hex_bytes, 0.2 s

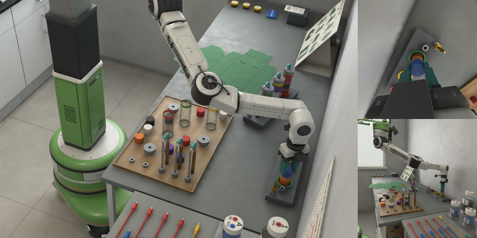R 471 1211 1153, 0 100 0, -94 0 -34, 35. Base. Camera 2121, 4 65 76, 100 -6 0

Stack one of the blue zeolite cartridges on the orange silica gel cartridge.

8007FC81B800800800AD6800800800
